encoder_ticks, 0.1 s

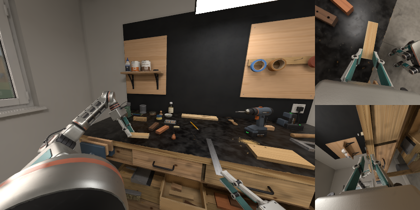R joints 80 9 -76 92 -127 9 -88, 605 258 0, 24 97 0, 0 0 -100, 24. L joints -41 67 99 87 -132 141 71, 348 737 51, 39 -28 -87, -57 -82 1, 37. Torso joints 141. Camera 203 82 371, 46 86 -20, 88 -47 0
2962,2152,1179,3094,598,2155,1051,24,1585,2808,3176,3036,551,3655,2859,37,141

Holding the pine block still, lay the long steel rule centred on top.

2970,2123,1176,3062,600,2151,1050,24,1580,2809,3206,2949,506,3617,2906,27,140
